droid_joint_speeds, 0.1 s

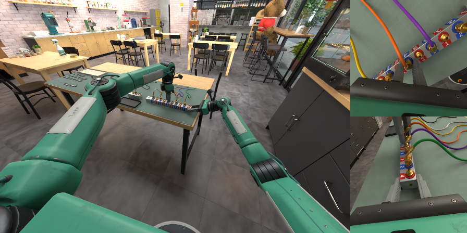R joints 57 3 -36 56 -91 65 -61, 769 89 20, 12 92 -38, 99 -13 0, 35. L joints 94 23 -95 48 -85 90 -31, 795 249 50, -1 1 -100, -83 -56 0, 18. Torso joints 476. Camera 139 23 474, 74 20 -64, 26 -97 0

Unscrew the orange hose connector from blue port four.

[0.00, 0.00, 0.00, 0.00, 0.00, 0.00, 0.00, 0.78, 0.00, -0.01, -0.01, -0.04, 0.02, 0.00, 0.96, 0.84, 0.000]
